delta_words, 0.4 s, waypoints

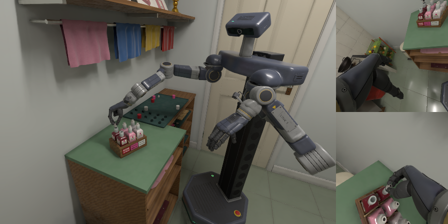R -281 495 826, -12 98 -16, -98 -9 17, 5, tips 15 37 125, 24 56 125, 6 59 127, -10 43 56, -22 41 51. L 238 414 558, 0 100 0, 96 0 28, 96, tips 15 12 123, 21 -106 124, 4 -106 125, -13 -107 122, -28 -104 102. Base. Camera 678, 2 45 89, 100 -4 0

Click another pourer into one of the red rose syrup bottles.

R right 2 down 12 away 1 tipaway 2 tipleft 2 close 5t501515495i499494498m500489495r500499500l501499501 L right 0 B500500500
